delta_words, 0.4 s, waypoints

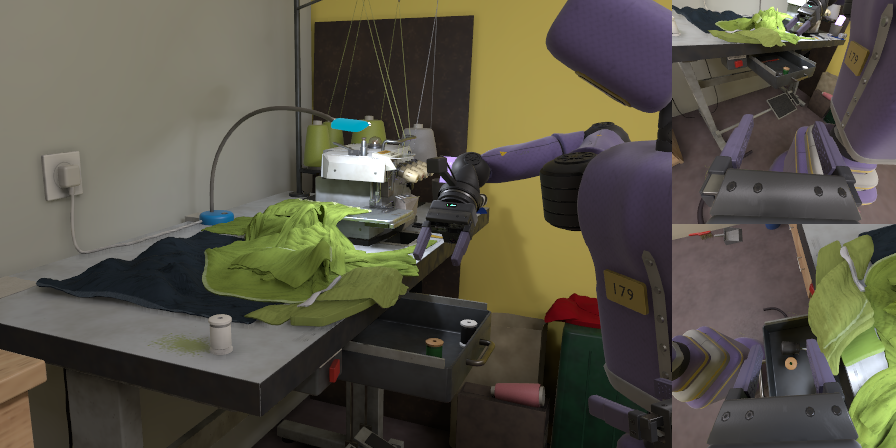R 155 261 958, -39 62 -68, -87 0 50, 50. L 280 293 559, -33 17 93, 94 -5 35, 68. Camera 447, 0 22 98, 100 0 0

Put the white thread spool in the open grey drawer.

R left 66 up 43 near 38 tipnear 1 ccw 1 L left 1
